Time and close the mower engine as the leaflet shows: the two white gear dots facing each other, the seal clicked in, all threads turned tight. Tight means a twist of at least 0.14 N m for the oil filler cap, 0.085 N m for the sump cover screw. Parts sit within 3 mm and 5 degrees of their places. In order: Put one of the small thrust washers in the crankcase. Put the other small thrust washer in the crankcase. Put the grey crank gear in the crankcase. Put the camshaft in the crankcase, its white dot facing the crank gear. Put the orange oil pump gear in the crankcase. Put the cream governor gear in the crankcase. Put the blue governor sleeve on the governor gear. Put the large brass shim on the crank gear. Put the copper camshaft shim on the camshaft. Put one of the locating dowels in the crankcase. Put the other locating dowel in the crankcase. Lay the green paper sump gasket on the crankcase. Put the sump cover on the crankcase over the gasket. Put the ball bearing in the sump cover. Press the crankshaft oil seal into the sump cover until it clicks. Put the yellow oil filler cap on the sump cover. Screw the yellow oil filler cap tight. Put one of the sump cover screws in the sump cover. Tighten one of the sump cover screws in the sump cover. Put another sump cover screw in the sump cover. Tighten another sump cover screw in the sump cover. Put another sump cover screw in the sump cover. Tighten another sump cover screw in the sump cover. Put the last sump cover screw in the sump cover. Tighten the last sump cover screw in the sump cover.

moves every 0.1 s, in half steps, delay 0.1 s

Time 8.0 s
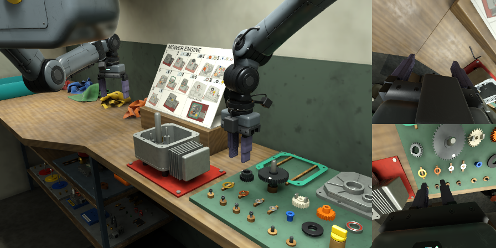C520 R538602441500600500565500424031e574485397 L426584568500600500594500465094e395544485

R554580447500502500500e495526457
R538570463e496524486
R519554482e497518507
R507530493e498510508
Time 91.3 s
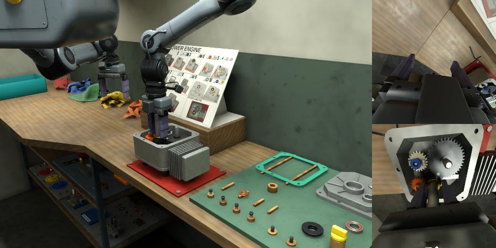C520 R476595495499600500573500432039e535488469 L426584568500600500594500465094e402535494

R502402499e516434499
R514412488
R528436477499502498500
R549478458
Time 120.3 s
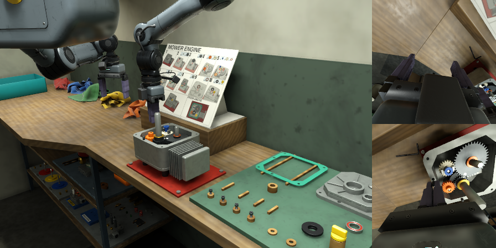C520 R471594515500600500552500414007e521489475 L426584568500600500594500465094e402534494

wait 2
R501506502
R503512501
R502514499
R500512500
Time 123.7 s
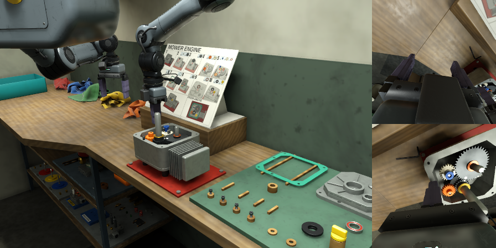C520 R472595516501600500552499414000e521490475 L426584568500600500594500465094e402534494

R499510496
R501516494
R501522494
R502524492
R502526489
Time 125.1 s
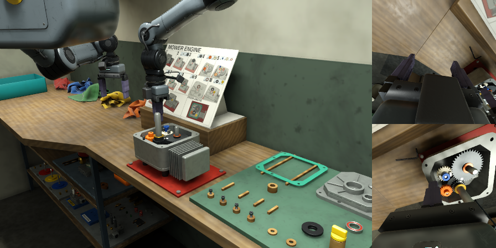C520 R477593515500600499552499415000e528488473 L426584568500600500594500465094e402534494

R606504472500496500500e576482459
R615506471500494500500
R617506470500494500500
R617506470500496500500
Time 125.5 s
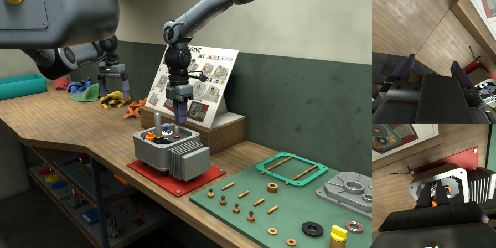C520 R501593509500600499556499417026e545485462 L426584568500600500594500465094e402534494

R617506470500496500500
R617506470500494500500e554484444
R617506470500494500500e546482447
R618506471500494500500
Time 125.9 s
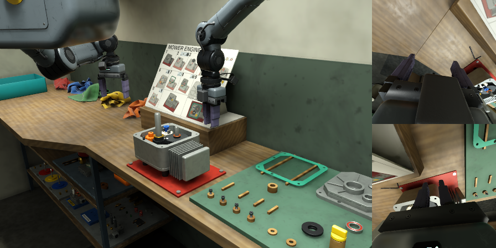C520 R526595502500600499559499419026e557481449 L426584568500600500594500465094e402534494

R616506472500494500500
R617508470
R613516470500496500500
R605528473500494500500e517518464
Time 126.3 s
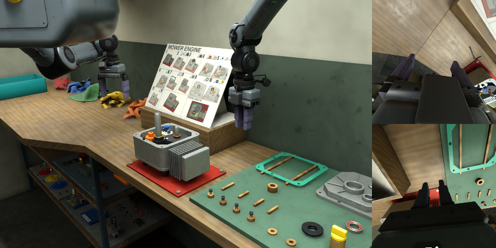C520 R552596495500600499562499421026e564481438 L426584568500600500594500465094e402534494

R576556480e503540486
R544580487
R518578495
R504560499
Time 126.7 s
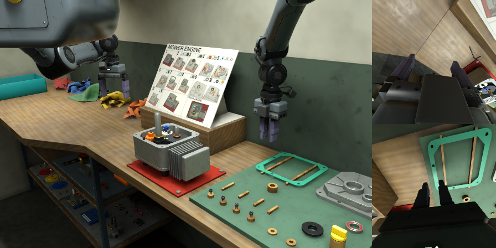C520 R567610491499600499564499423026e563491438 L426584568500600500594500465094e402534494

R499532503501500497500
hold
R500500500
hold
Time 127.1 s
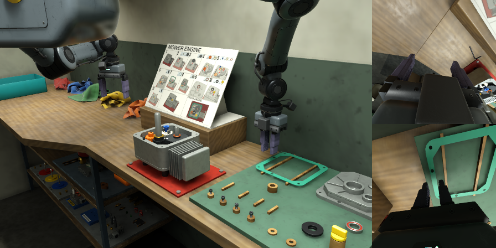C520 R567616492500600499564499423026e562494439 L426584568500600500594500465094e402534494

hold
hold
hold
R501514502501500502500
R503530501503498501500
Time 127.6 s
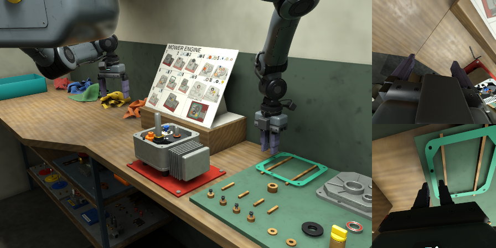C520 R567616492500600499564499423026e561494439 L426584568500600500594500465094e402534494

R500534500
R500530500500500500500
R499522503
R500514500
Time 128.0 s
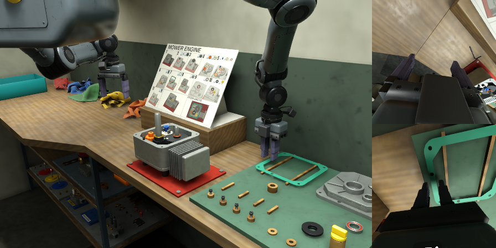C520 R567623492500600500564500423026e559499441 L426584568500600500594500465094e402534494

hold
R499502498
R500502500500500500497
R500500500500500500496
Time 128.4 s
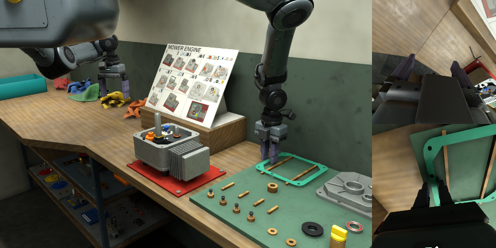C520 R568624492500600500564500423026e558500441 L426584568500600500594500465094e402534494

hold
R500500500
hold
R500500500500500500497
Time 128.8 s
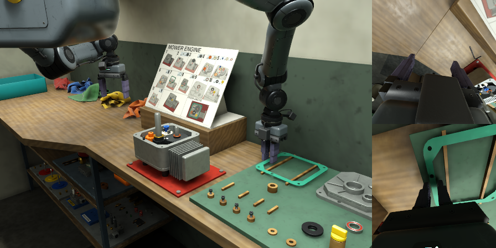C520 R567624492500600500564500423022e558500441 L426584568500600500594500465094e402534494

R500500500
R500500500500500500497
hold
R500500500500500500497
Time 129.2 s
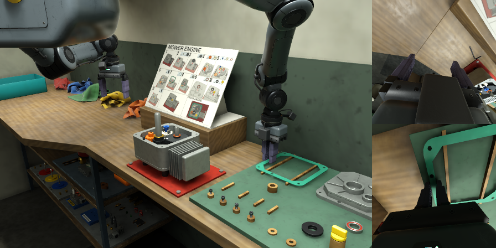C520 R567624492500600500564500423016e558500441 L426584568500600500594500465094e402534494

hold
hold
R500474500
R497446499
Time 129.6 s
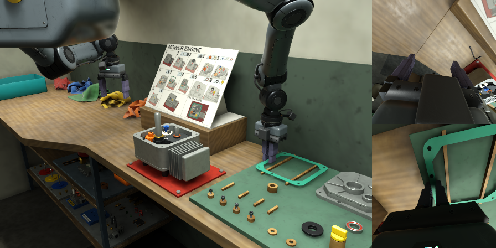C520 R567622491500600500564500423014e559498440 L426584568500600500594500465094e402534494

R488424503
R468416507e524442482
R437426513e513452494
R410440517e501468509
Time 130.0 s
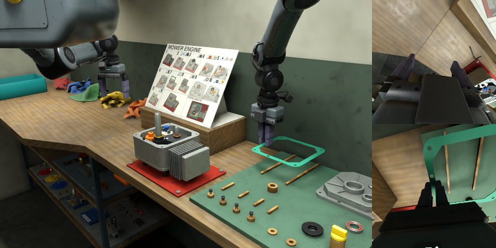C520 R560605493500600500564500423014e564487437 L426584568500600500594500465094e402534494

R396450521e492476520
R393454524500498500500e486480529
R392454522e480484538
R392454522e477486537
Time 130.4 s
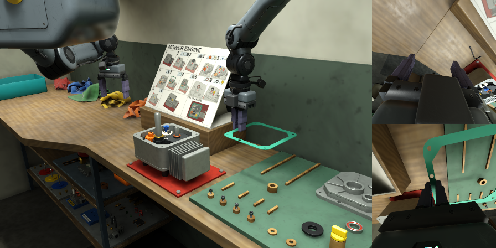C520 R537594498500600500565500424014e562482443 L426584568500600500594500465094e402534494

R392456522e471486543
R394458521e464484551
R394456521
R393452524
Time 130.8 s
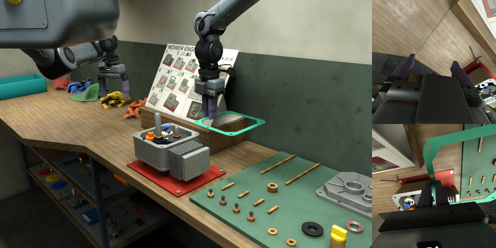C520 R513584503500600501565500424014e554479453 L426584568500600500594500465094e402534494

R392454522498498501500
R394456521
R394456521
R394456521e430476554
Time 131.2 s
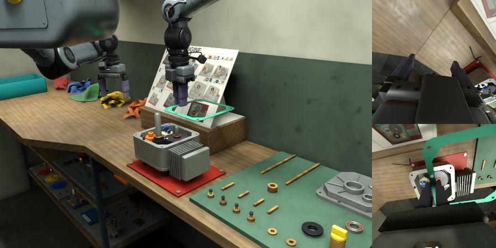C520 R489574507500600500565500424014e542477465 L426584568500600500594500465094e402534494

R398466520e424464551
R407484519500498500500e426474545
R432522514e440510533
R460562508e457538519
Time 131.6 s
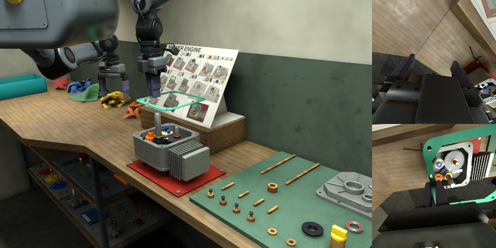C520 R470572511500600500566500425014e526473475 L426584568500600500594500465094e402534494

R482590502e474558508
R496598501e484570501 Le500500500
R500584500
R502560499
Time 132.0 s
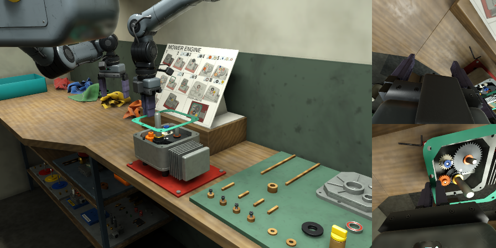C520 R467591512500600500566500425014e520487476 L426584568500600500594500465094e402534494

R501528502
hold
R500500500
hold
hold
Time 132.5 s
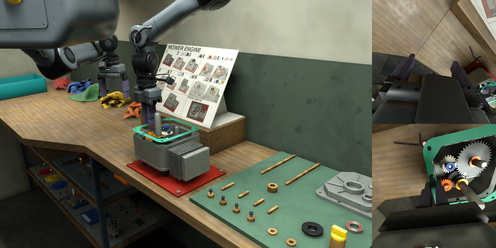C520 R467595512500600500566500425014e520489476 L426584568500600500594500465094e402534494

R500502500
R500508500500502500500
R502512499
R502512499
R500510500
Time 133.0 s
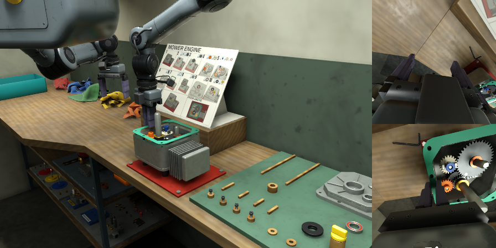C520 R467597512500600500565500424014e520490476 L426584568500600500594500465094e402534494

R498510501
R500512500
R502510499
hold
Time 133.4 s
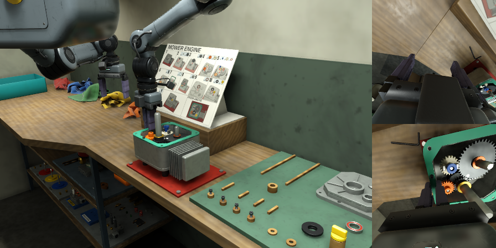C520 R467599512500600500565500424014e519492476 L426584568500600500594500465094e402534494

R500502500
hold
hold
R500502500498500501506
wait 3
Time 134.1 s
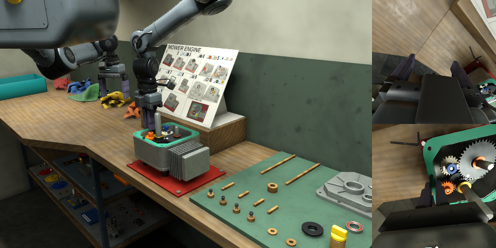C520 R467599512499600499565500424014e519492476 L426584568500600500594500465094e402534494

hold
hold
hold
hold
R500470500502500499500
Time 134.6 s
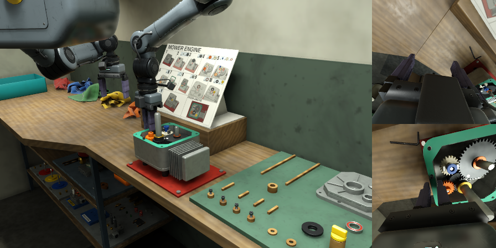C520 R467600512499600499565500424020e519492476 L426584568500600500594500465094e402534494

R503440498502502499500
R519426492500506500500
R537430480500514500540
R564456467500524500540e569468470
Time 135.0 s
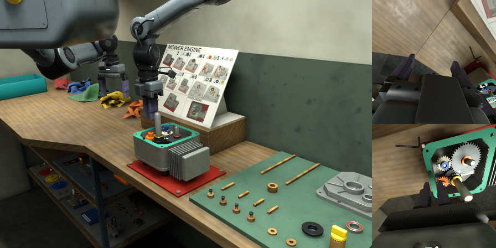C520 R471585510500600501561501421020e527484474 L426584568500600500594500465094e402534494

R589490453500532500540 Le500500500
R600510445500536500540
R602516444500538500534
R604520443498538501500
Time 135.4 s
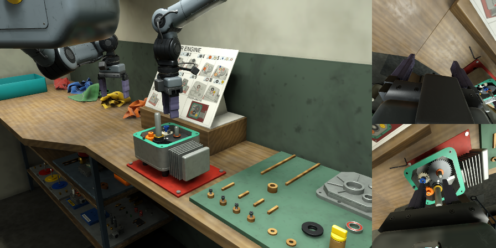C520 R492585498500600501538501408057e546482461 L426584568500600500594500465094e402534494

R604520443498538501500
R604520443499538498500
R602520444499538498500
R604520443500538500500e555496410
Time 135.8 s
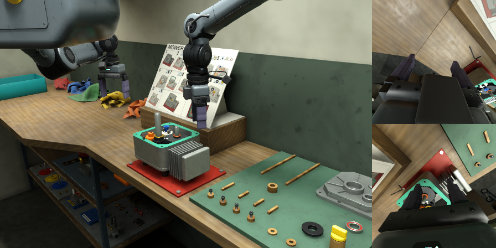C520 R515589486500600500510500400062e562484442 L426584568500600500594500465094e402534494

R604520443500538500500
R603518445500538500500
R602520444500538500500
R603520445500538500500
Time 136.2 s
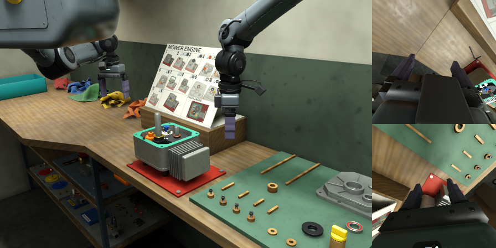C520 R538594473500600500480500402062e571484421 L426584568500600500594500465094e402534494

R605518444500538500500
R602518444500538500500e514492423
R604518443500538500500
R603518445500538500500
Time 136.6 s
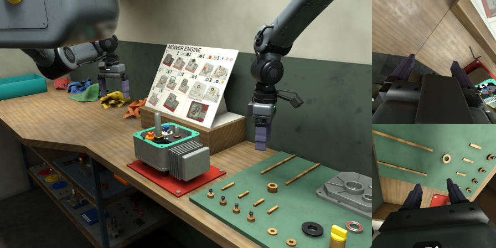C520 R561598461500600500453500412062e574483404 L426584568500600500594500465094e402534494

R603520445499538498500
R605520444499538498500
R604518443500538500500
R604518443500538500500
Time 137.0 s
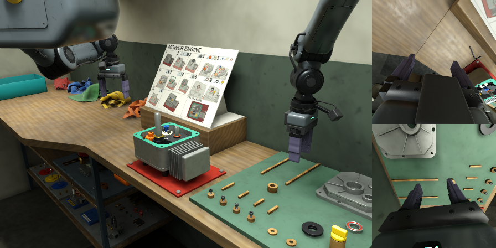C520 R583602448500600500429500429062e574483394 L426584568500600500594500465094e402534494

R601518446502538499500
R595518448502536499500
R587518451500532500500e500506507
R563526468499522498500e500510522
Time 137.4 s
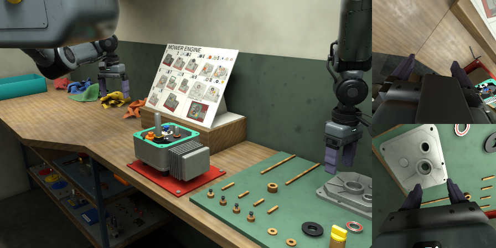C520 R605606436500600500413500451062e574485392 L426584568500600500594500465094e402534494

R535530484499514498500
R513522491
R503508498
hold
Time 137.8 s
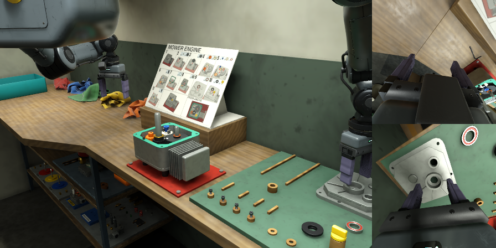C520 R610611434500600500410500457062e574487395 L426584568500600500594500465094e402534494

hold
R500500500
hold
R500502500
R500512500
R500524500
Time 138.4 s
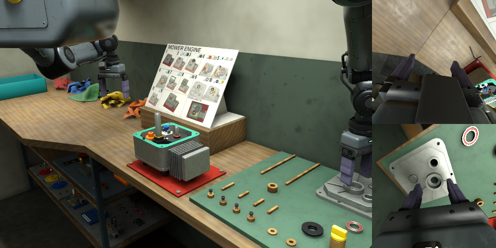C520 R609611434500600500410500456062e574488396 L426584568500600500594500465094e402534494

R497528499501500502500
R499524498
R500516500
R501510502
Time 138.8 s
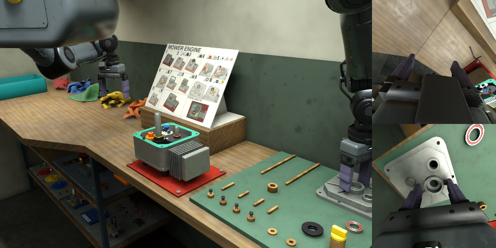C520 R609617434500600500410500456062e573491399 L426584568500600500594500465094e402534494

hold
R500502500
R499500498500500500460
R499500498500500500460
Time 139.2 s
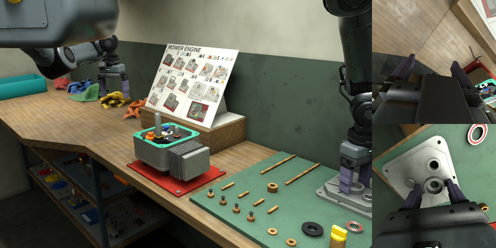C520 R609617434500600500410500456062e573491399 L426584568500600500594500465094e402534494

R500500500500500500460
hold
hold
R500502500500500500460
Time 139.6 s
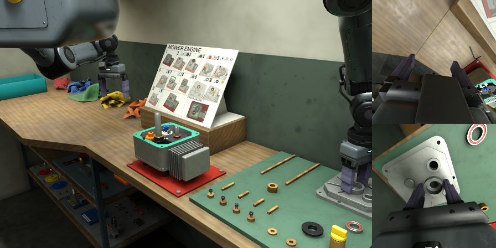C520 R609617434500600500410500456049e573491399 L426584568500600500594500465094e402534494

R500500500500502500490
R500500500500502500490
R500500500500500500490
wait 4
R500492500499500498500
R500478500
R501456502
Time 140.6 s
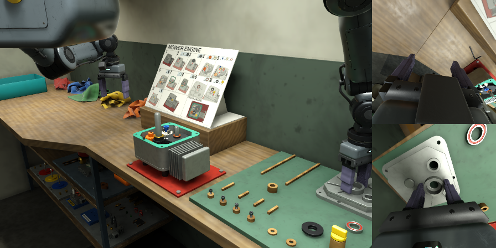C520 R609617434500600500410500457049e574490398 L426584568500600500594500465094e402534494

R496438505
R466432518
R436436533500500500500
R412448545
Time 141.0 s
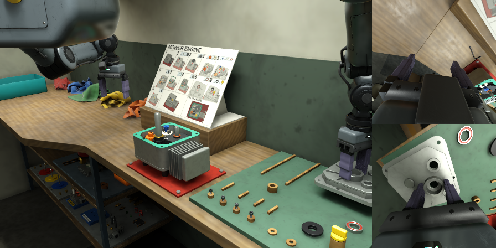C520 R604604436500600499410500457049e574483389 L426584568500600500594500465094e402534494

R403460549
R397464547
R395462549e503488512
R398462549
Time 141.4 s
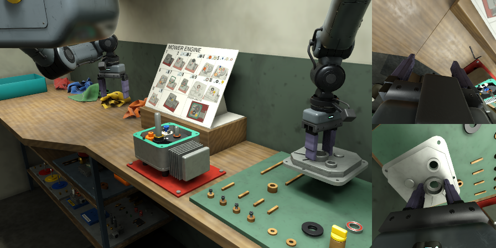C520 R582596446500600499410500457049e574481389 L426584568500600500594500465094e402534494

R399464551500498500500
R395464549
R395464549
R398464549
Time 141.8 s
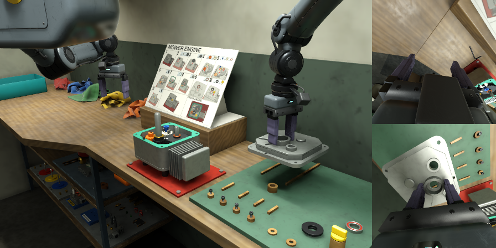C520 R559588457500600499410500457049e575481398 L426584568500600500594500465094e402534494

R398464549e496498573
R398462549503498501500e490492582
R400462548e484490588
R398462549500498500500
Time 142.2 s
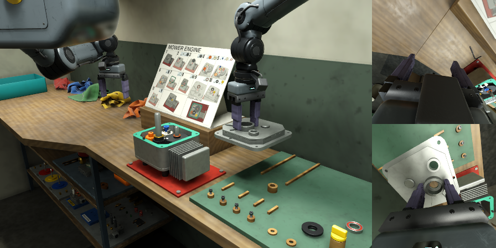C520 R536581467500600500410500456049e573480416 L426584568500600500594500465094e402534494

R397462547
R395462549e460480606
R397464547e451456610
R398464549e439452606 Le498498501
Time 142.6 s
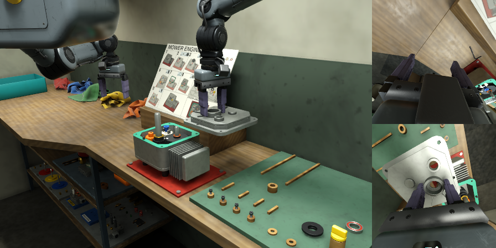C520 R513573478500600499410500456049e564475439 L426584568500600500594500465094e402534494

R398462549e431460599
R397462547e424456592
R400464548502498499500e419462581 Le501502497
R411474543e426480566
